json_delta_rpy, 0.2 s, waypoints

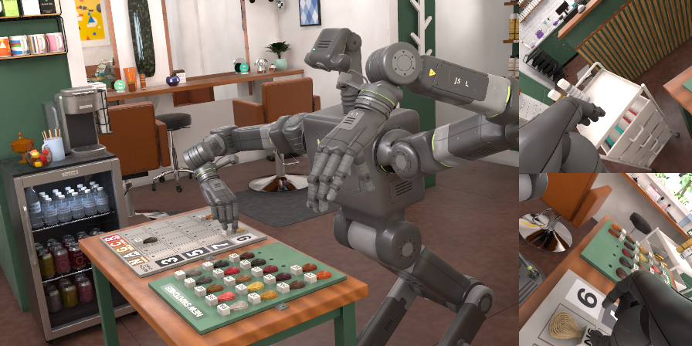R 328 -193 891, 1 8 -100, 1 100 8, 20, tips 15 22 123, 15 72 126, 7 43 74, -10 40 66, -21 39 59. L 437 433 1149, 0 0 -100, -100 0 0, 96, tips 15 12 123, 21 -106 124, 4 -106 125, -13 -107 122, -28 -104 102. Base. Camera 1007 1127 1430, -50 -83 -26, -84 53 -8

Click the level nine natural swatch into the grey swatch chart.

{"right": {"position": {"x": -1.4, "y": 1.3, "z": -14.6}, "rotation": {"roll": 1.2, "pitch": 0.5, "yaw": 0.3}, "thumb": {"thumb_x": 0.8, "thumb_y": -0.2, "thumb_z": 2.1}, "index": {"index_x": 0.0, "index_y": -0.2, "index_z": 0.0}, "middle": {"middle_x": 0.0, "middle_y": -0.3, "middle_z": -0.6}, "ring": {"ring_x": 0.0, "ring_y": -0.1, "ring_z": -0.1}, "little": {"little_x": -0.4, "little_y": 0.1, "little_z": -0.3}}, "left": {"position": {"x": 0.7, "y": -0.3, "z": 0.7}}, "base": {"forward": 0.0, "left": 0.1, "turn_left": 0.0}}
